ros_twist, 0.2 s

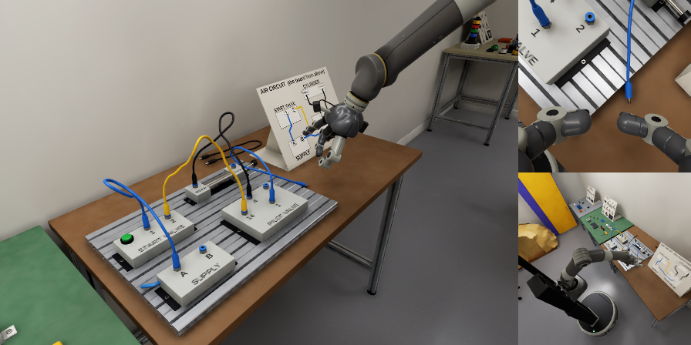R 620 -254 134, 41 12 -90, 40 -91 6, 25, tips 0 -25 158, 30 124 157, 0 23 160, -30 125 157. Base. Camera 445 615 590, 33 -80 -50, -92 -38 -1

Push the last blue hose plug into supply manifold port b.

twist: {linear: {x: 0.068, y: -0.140, z: -0.102}, angular: {x: -0.26, y: 0.35, z: 0.48}}
gripper: {position: 0.025}
thumb: {thumb_x: 0.000, thumb_y: 0.000, thumb_z: 0.000}
index: {index_x: 0.000, index_y: 0.000, index_z: 0.000}
middle: {middle_x: 0.000, middle_y: 0.000, middle_z: 0.000}
ring: {ring_x: 0.000, ring_y: 0.000, ring_z: 0.000}
cmd_vel: {linear: {x: 0.000, y: 0.000}, angular: {z: 0.00}}
